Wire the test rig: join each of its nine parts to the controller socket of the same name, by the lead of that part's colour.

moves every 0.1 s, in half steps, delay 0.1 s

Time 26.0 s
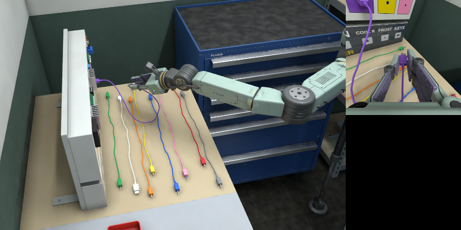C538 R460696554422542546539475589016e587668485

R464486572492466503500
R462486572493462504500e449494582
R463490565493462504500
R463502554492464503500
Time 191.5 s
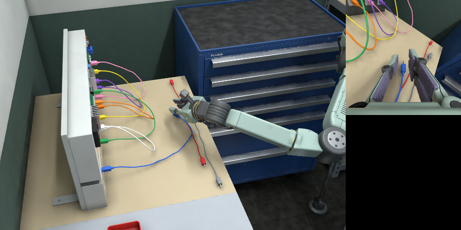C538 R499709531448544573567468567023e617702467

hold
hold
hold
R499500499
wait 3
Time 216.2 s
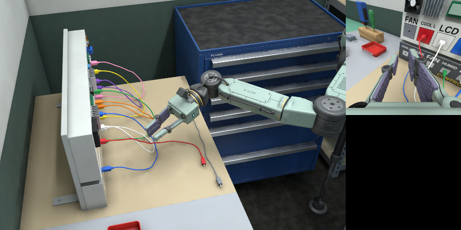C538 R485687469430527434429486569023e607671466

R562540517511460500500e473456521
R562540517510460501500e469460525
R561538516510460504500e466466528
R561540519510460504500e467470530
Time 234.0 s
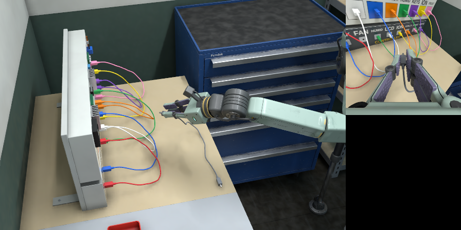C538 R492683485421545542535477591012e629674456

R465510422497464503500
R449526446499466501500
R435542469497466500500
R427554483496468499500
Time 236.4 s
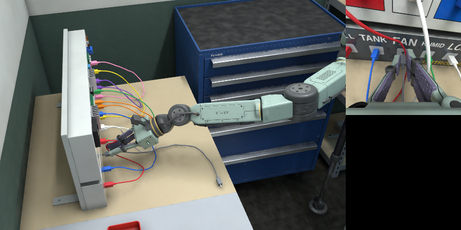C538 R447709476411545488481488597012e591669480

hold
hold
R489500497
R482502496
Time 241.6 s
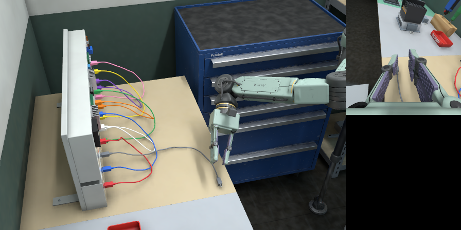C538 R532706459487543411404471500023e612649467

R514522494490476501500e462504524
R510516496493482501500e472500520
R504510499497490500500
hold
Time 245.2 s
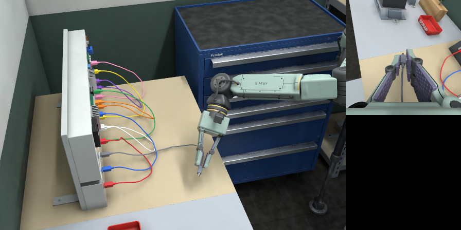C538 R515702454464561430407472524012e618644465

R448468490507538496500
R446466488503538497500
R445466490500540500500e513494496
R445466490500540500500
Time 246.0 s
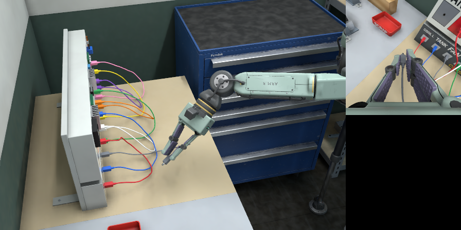C538 R493689450436565458430475567012e621644463

R443468488499538501500
R443470488496538504500
R446474491493536507500
R449480491491532511500
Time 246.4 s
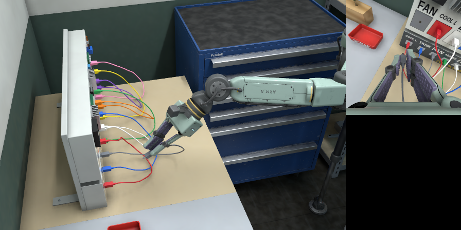C538 R481682448426563476453476585012e617649464

R452486491490528516500
R459496493490520521500
R465502493490514527500
R463504494491512525500
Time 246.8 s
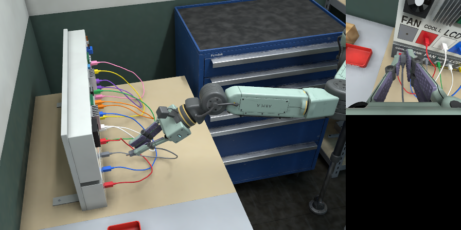C538 R471679446416552487472477593012e612657465

R459504493494510523500
R455504491496506516500
R456502490
R473500496
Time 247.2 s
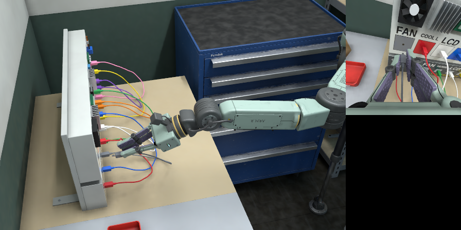C538 R462680445409539491481478596012e608665466

hold
hold
hold
R486500497500502500500
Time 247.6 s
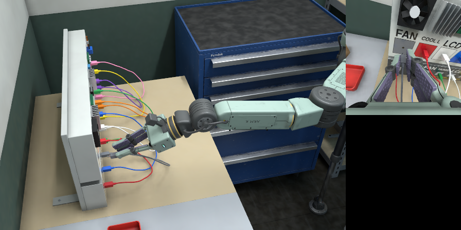C538 R460680444409539490480478596012e604666469

R475500494
R473502496
R480500497
R486500497
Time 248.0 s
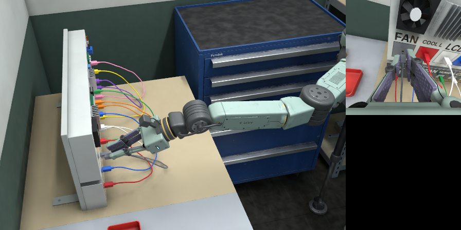C538 R455680443408539491481478596012e599667473

R487500496
hold
hold
R497500500
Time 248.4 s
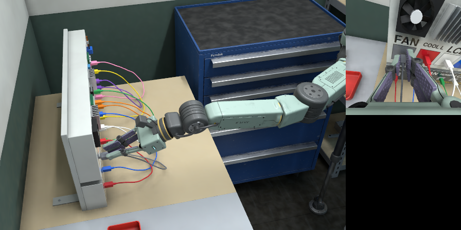C538 R454680443409539491481478596012e595667476

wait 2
R490502499
R482502496500500503500
R476504496499498504500
R475508497
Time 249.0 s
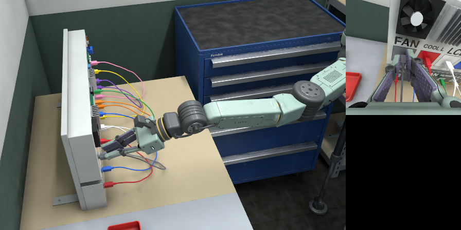C538 R452679442408539492482478596012e593667478

R479510498
hold
hold
hold
R492504500500500503500
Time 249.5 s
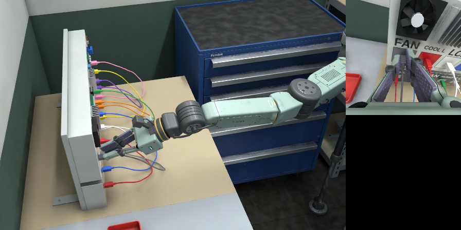C538 R452679442408539491481478596012e591667480

R500504503
R503504503500500500500
hold
hold
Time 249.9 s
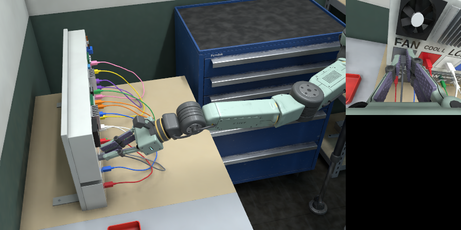C538 R452680442408538491481478596012e593668478

R500504503501500499514
hold
R501502501
hold
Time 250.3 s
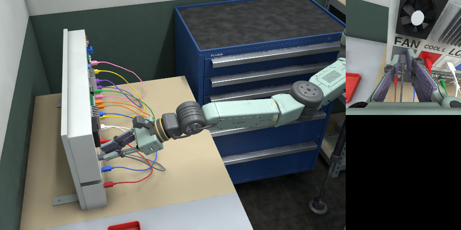C538 R452680443408539491481478596018e592668478

hold
hold
R504496501
R523482500
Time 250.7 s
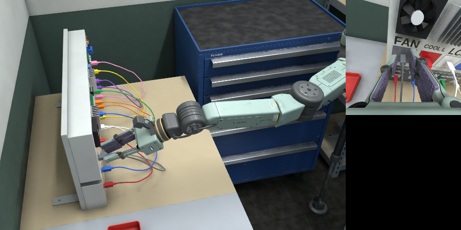C538 R452680443408539491481478596026e593667478

R545466500
R565458506
R578454513
R586458524
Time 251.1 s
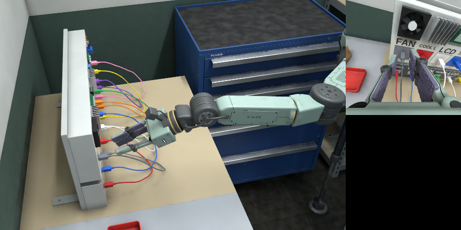C538 R465672444408539490481478596026e609662466

R589464539
R580476564500502500500
R568490585497502500500
R555502598496500501500
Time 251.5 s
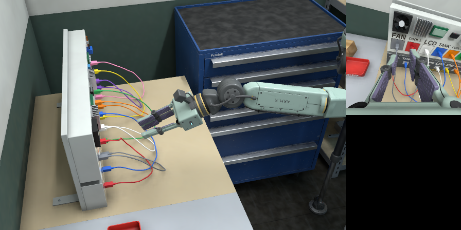C538 R480667454408538490481478596026e624654459

R550508602496500501500
R548512602494500503500
R548512599490500504500
R549512601489500506500
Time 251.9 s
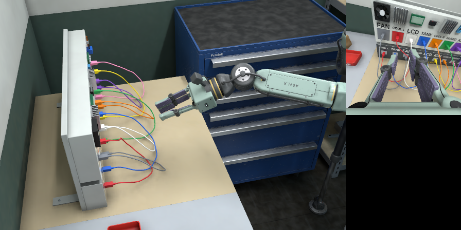C538 R491669475408536488481482597026e634652457

R549512601490500507500e506522494
R549514603490500507500e496516499
R548514599489500506500e483516503
R548514602489500506500e476512504
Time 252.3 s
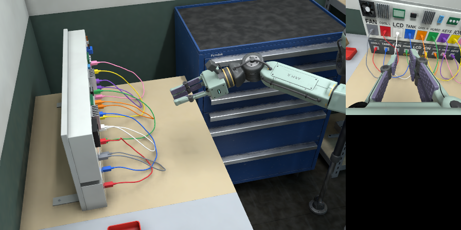C538 R502671496406531485481489598026e635657455

R548516599489500506500e465510510
R543516589489498506500e462504510
R538516581490500504500e458502514
R531514565493500504500e462504513
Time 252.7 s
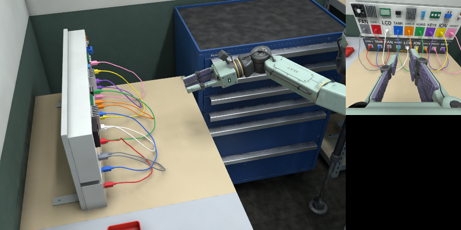C538 R512675515405525482480497598026e629659457

R522510548493500504500e467502513
R511506526
R503502508
hold
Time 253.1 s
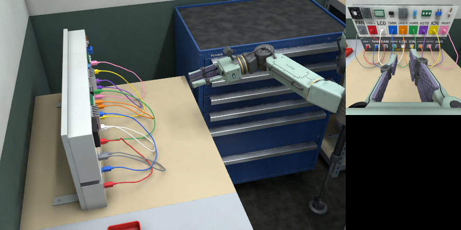C538 R516677524404522481481500598026e623660459

hold
hold
hold
hold
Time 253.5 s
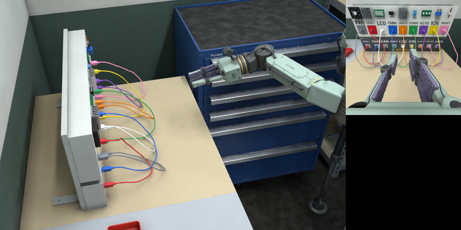C538 R516677524404522481481500598026e623660459

hold
hold
hold
hold
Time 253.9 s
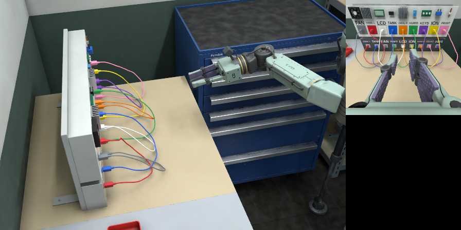C538 R516677524404522481481500598026e623660459

done
